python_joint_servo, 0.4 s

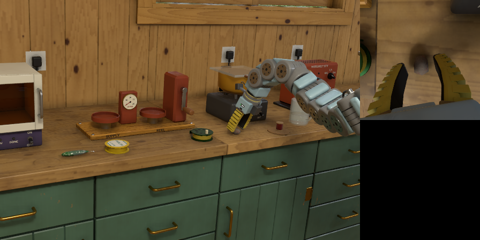R joints -26 16 25 15 41 -31 165, 831 0 25, 38 13 -92, 30 -95 -1, 51. Torso joints 338. Camera -519 1060 550, 82 -49 -29, -50 -86 6
arm.servo_j([-0.462, 0.287, 0.434, 0.255, 0.707, -0.538, 2.873])
arm.gripper.move(0.051)
torso.move(0.338)

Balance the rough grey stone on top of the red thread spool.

arm.servo_j([-0.466, 0.287, 0.425, 0.244, 0.690, -0.522, 2.856])
arm.gripper.move(0.037)
